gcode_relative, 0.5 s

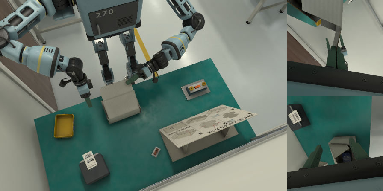R 449 -268 188, 42 1 -91, -91 -2 -42, 70. L 429 -48 201, 22 -96 -16, 62 1 79, 1. Base. Camera 906 -181 1242, -34 16 -93, 36 93 3

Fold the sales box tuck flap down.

T2 G91 G1 X-8.4 Y-0.6 Z-15.3 A0.4 B-19.4 C0.3 S0.4
